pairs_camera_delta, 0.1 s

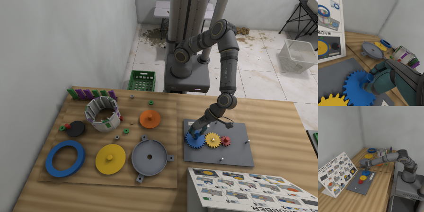R 183 140 762, 2 73 69, -98 13 -12, 12, tips 13 27 104, 18 54 105, 4 50 105. Base. Camera 1621, 0 -53 -85

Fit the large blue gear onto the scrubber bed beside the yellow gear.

position x=+0 y=+0 z=+0 grip=-12 thumb thumb_x=+2 thumb_y=+12 thumb_z=-4 index index_x=-1 index_y=-10 index_z=-3 middle middle_x=+0 middle_y=-2 middle_z=-1
